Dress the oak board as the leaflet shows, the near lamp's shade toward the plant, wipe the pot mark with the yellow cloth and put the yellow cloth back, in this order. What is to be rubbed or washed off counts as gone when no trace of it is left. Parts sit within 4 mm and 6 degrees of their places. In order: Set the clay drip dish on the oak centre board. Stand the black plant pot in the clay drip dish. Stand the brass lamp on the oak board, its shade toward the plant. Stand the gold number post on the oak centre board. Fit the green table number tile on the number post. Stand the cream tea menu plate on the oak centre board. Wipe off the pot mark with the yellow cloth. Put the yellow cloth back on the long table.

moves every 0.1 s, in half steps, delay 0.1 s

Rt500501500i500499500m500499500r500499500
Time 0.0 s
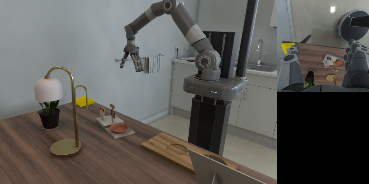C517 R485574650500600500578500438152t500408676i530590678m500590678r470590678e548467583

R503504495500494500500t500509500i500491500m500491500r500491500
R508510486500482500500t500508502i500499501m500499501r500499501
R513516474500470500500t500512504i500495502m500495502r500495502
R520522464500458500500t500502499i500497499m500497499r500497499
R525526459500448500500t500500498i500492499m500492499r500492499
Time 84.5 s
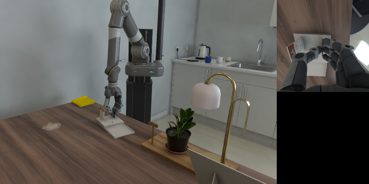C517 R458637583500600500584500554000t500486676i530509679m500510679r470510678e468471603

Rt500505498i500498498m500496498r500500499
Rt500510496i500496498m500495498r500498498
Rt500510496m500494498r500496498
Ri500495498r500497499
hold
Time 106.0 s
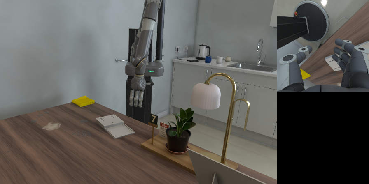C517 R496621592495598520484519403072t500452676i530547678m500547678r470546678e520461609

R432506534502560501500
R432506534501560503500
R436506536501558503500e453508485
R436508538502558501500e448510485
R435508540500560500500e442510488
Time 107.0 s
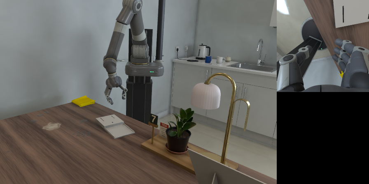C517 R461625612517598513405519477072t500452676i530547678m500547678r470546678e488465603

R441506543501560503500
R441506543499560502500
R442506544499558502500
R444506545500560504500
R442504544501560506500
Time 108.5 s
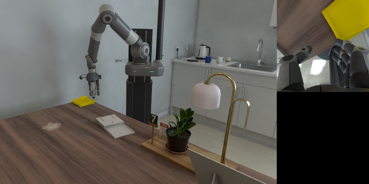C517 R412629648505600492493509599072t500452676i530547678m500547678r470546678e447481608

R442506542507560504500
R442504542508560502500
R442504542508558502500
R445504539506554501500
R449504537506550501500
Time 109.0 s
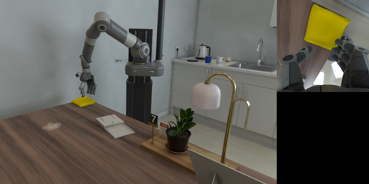C517 R395631660500600497548503588072t500452676i530547678m500547678r470546678e439493604

R462502528504540500500
R475500518503526499500
R488500509502512501500
hold
hold
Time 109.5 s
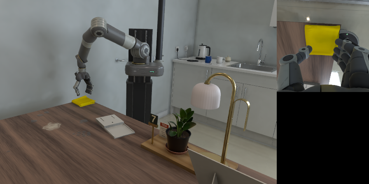C517 R387631666500600500570500572072t500452676i530547678m500547678r470546678e435501603

hold
hold
R501522498
R500546496
R499558494
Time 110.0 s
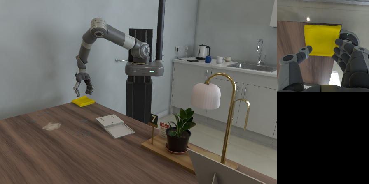C517 R388634665500600500569500572072t500452676i530547678m500547678r470546678e434503603

R499556497
R501546498
R500530500
R500514500
R501506498t500499500
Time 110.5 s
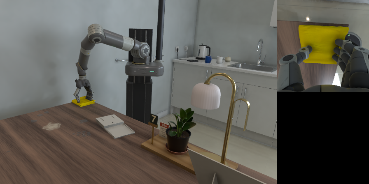C517 R388646665500600500569500572071t500452676i530547678m500546678r470546678e429512603

Rt500508500i500492500m500492500r500492500
Rt500512500i500488500m500488500r500488500
Rt500512500i500488500m500488500r500488500
Rt500512500i500488501m500488500r500488500
Rt500507499i500497500m500497500r500497500
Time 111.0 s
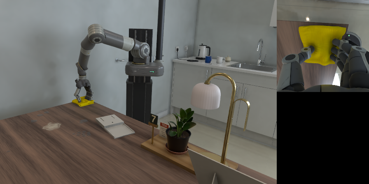C517 R388646665500600500569500572052t500461676i530536678m500536678r470536678e430512603

Rt500517495i500492498m500491498r500491498
Rt500527490i500486496m500486496r500486496
Rt500526491i500486497m500485497r500485497
Rt500520493i500488498m500487498r500488498
Rt500514495i500490498m500489498r500490498
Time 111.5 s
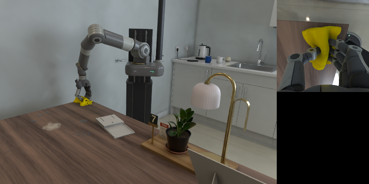C517 R388646665500600500569500572017t500484670i530522675m500524676r470522675e430512603

Rt500514495i500491498m500488497r500491498
Rt500514495i500492499m500487497r500491498
Ri500493499
Rt500515494i500492498m500486497r500492498
R500504500t500516494i500492498r500491498
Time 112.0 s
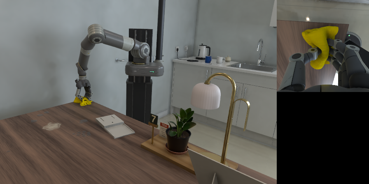C517 R388646665500600500569500572014t500486671i530517675m500523677r470518675e429512603

Rt500516493i500492498m500486496
Rt500517493i500492498m500485496r500491498
R499494497
R497474493i500492497r500490497
R490456478t500518492i500491497m500484495
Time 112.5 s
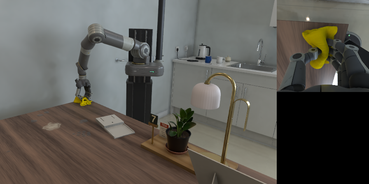C517 R388645664500600500569500572013t500486672i530516676m500523678r470516676e430511603

R482444453m500483495r500491497
R472444431t500518491
R467458416i500491497r500492497
R464470410t500519491m500482494r500492497
R462480406
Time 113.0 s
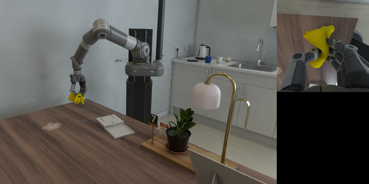C517 R381632648500600500569500572013t500486673i530514676m500522678r470513676e440504596

R461488403r500492497
R461494403
R463496404
R463498404r500492497e517534473
R461502403e512536477
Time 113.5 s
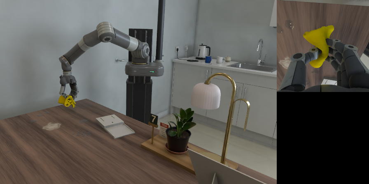C517 R370629621500600500569500572013t500486673i530514676m500522678r470513676e447508587

R461506403
R463508404
R463510404
R462516406
R461522408i500491497
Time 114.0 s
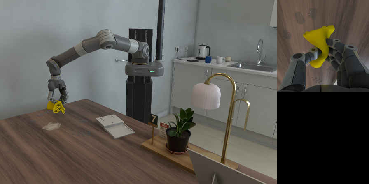C517 R360631594500600500569499572013t500486673i530514676m500522678r470513676e449519582

R462530409
R464536410
R468542422
R474544439
R481538458
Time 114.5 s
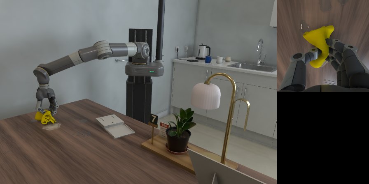C517 R350641570501600501569499572013t500486673i530514676m500522678r470513676e442536584

R487530471
R492518486r500492497
R498510496
hold
hold
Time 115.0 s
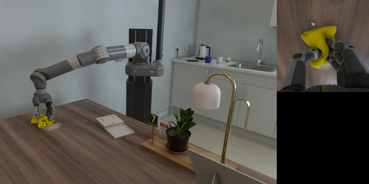C517 R348646565500600500569500572012t500487673i530514676m500522678r470513676e438544587

R500506500
hold
R505508491
R517508475
R531508461r500492497
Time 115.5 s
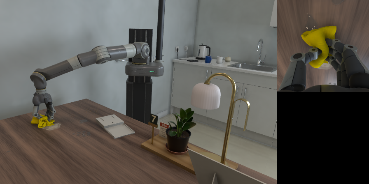C517 R349646564500600500569500572012t500487673i530513676m500522678r470513676e439544587

R541508448
R545508443
R546510441
R547510442
R548510440
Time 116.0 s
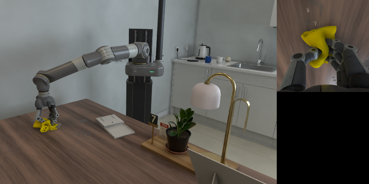C517 R359646549500600500569500572012t500487673i530513676m500522678r470512676e446543581

R551510444
R555510452
R558510475
R556510504
R540508534
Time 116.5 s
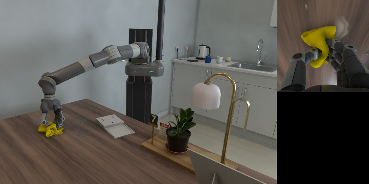C517 R373646538499600500569501572012t500486673i530513676m500522678r470512676e457541574

R512510557
R485510566t500520490
R468508567
R459510566
R455510566
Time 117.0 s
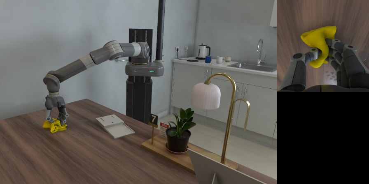C517 R372646552500600499569501572012t500486673i530513676m500522678r470512676e460535573

R455508566
R456508564
R462508566
R475508567m500482494
R502508558
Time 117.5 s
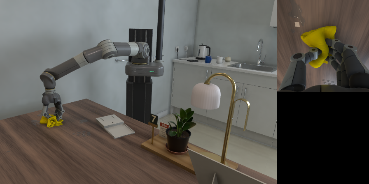C517 R361646568500600499569500572012t500486673i530513676m500522678r470512676e450534579

R536510541
R560508521
R573508503
R576510491
R575510485
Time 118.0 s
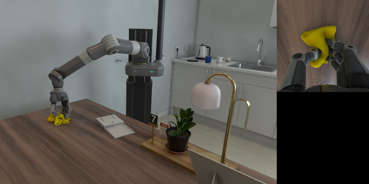C517 R373646574499600499569501572012t500486673i530513676m500522678r470512676e456527576

R574510482
R574510480
R568510481
R554510484
R537510490
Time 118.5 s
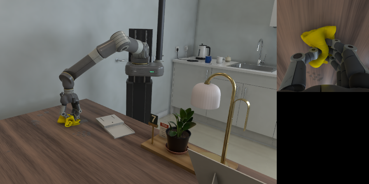C517 R391646569499600500569501572012t500486673i530513676m500522678r470512676e471521571

hold
hold
hold
hold
R496488510
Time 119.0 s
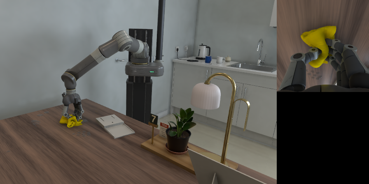C517 R393646568499600500569500572012t500486673i530513676m500522678r470512676e474520570

R491474525
R484462549r500492497
R483452569
R484452584
R487460593
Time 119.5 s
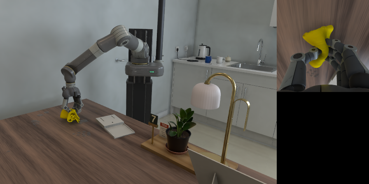C517 R390637580500600500569501572012t500486673i530513676m500522678r470512676e472513573

R490470600
R495478603
R498484602
R498488602
R500490603
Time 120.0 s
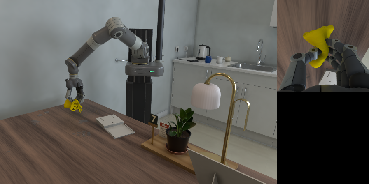C517 R388630608500600499569501572012t500486673i530513676m500522678r470512676e463502581

R502492604
R503494603
R501496602
R500498603
R502502604
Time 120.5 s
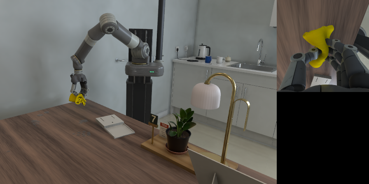C517 R388628636500600499569501572012t500486673i530513676m500522678r470512676e451496592

R501508597
R500514587
R499528570
R499542551
R499552532
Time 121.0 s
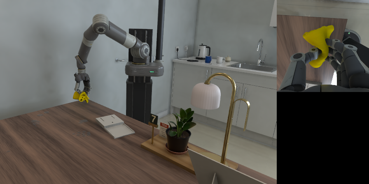C517 R388633660500600499569500572012t500486673i530513676m500522678r470512676e437497604

R498554518
R499544509
R500532504
R500516500
hold
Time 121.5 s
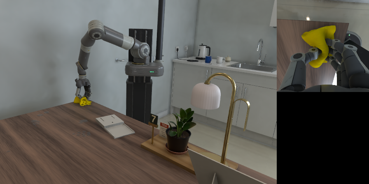C517 R388645664500600500569500572012t500486673i530513676m500522678r470512676e429506607

R500500500
hold
hold
Rt500515493i500495498m500485495r500496498
Rt500496500i500510501m500501499r500511501
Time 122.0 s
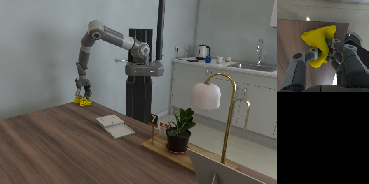C517 R388645664500600500569500572012t500486673i530513676m500522678r470512676e429506607

Rt500473503i500522502m500518500r500522502
Rt500467503i500529502m500522500r500530502
Rt500465501i500528501m500524499r500529501
Rt500472500i500524500m500518499r500525500
Rt500480498i500518499m500513499r500518499
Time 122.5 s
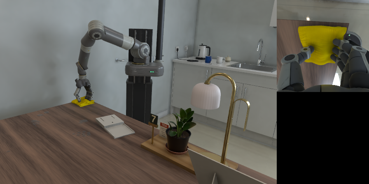C517 R388645664500600500569500572068t500455676i530543678m500545678r470543678e429506607

Rt500487499i500512499r500512499
R500490500t500505500i500497500m500498500r500498500
R500470500t500521499i500486500m500488500r500487500
R502446501t500533496i500480499m500482499r500480499
R503422499t500532494i500482498m500483498r500481498
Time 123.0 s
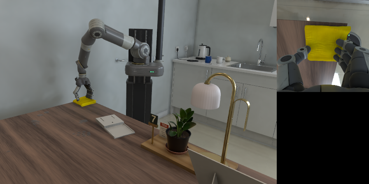C517 R388640664500600500569500572071t500453675i530546678m500547677r470547677e430504607

R500410500t500493502i500504501m500503501r500503501
R500410500
R500422500
R500442500t500491501
R500466500m500501500
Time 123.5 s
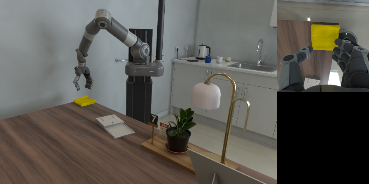C517 R388618664499600500569501572069t500454676i530546678m500546678r470546678e441489607

hold
hold
hold
hold
hold
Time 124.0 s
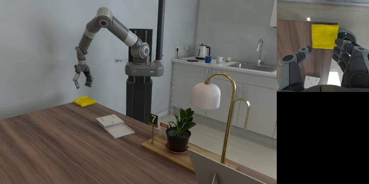C517 R388615664500600500569500572071t500452676i530546678m500546678r470546678e443486607

hold
hold
hold
hold
hold
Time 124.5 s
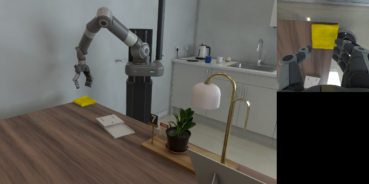C517 R388615664500600500569500572071t500452676i530546678m500546678r470546678e443486607

hold
hold
hold
hold
hold
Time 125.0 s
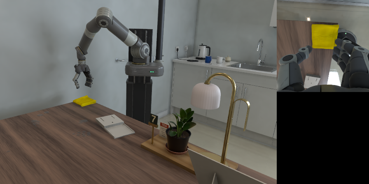C517 R388615664500600500569500572071t500452676i530546678m500546678r470546678e443486607

hold
